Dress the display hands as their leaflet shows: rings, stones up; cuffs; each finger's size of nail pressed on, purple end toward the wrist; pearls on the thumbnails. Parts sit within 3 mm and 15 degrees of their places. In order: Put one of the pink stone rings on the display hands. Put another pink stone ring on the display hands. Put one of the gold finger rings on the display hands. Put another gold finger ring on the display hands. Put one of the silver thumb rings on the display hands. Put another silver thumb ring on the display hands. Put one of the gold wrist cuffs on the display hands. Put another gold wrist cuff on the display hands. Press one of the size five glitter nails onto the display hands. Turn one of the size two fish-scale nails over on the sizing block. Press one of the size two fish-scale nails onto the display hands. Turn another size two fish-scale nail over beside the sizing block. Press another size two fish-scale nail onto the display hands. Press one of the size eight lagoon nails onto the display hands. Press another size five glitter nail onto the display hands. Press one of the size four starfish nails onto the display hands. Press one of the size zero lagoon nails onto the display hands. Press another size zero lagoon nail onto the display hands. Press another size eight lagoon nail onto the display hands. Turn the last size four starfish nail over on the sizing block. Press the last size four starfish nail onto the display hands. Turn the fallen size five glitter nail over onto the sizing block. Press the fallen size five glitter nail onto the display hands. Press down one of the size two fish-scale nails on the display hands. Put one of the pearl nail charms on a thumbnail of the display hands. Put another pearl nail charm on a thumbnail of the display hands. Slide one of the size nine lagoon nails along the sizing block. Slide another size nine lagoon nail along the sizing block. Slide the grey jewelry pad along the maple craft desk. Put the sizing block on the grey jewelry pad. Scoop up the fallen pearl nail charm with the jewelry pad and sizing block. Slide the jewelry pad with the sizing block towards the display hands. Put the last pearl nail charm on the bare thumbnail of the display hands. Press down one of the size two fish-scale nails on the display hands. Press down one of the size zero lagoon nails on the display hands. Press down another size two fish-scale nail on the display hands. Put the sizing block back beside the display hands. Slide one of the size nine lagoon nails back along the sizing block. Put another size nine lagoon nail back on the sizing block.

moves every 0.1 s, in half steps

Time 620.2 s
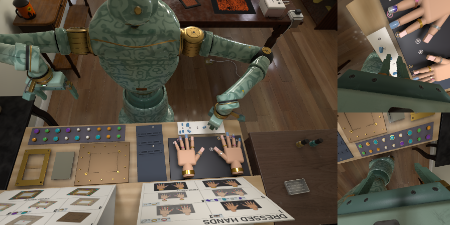C562 R400669353500600501400500494110e339637386 L561710342498600496449495414017e607655401

L545500459496430502500
L543502463496436500500
L535502469496448500500e498490492
L527502475498460500500e498492492
L518500483498472500500
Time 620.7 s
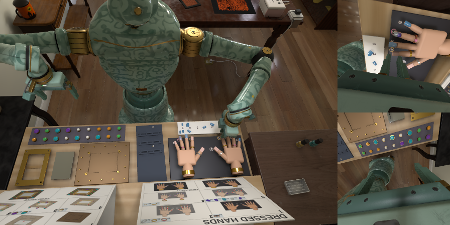C562 R400669353500600501400500494110e339637386 L571711333500600493497493400017e606654400

L510500492498484500500
hold
hold
hold
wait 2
L494500506500508500507
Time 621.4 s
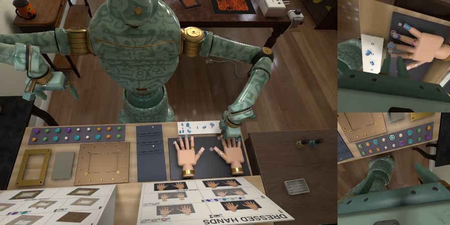C562 R401669353500600501400500494110e339637386 L571711332500600492502492400017e606654400

L486500512502520498500
L475498525502540498500
L461498535504558500500
L453498543504572500500
L449502547506578498500
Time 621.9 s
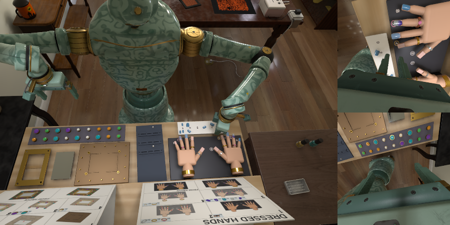C562 R401669353500600501400500494110e339637386 L563711339499600495460495409024e607654401

L451510545506578498500
L457520541506572498500
L471532529504556500500
L484540514502538500500
L494536506502522500500
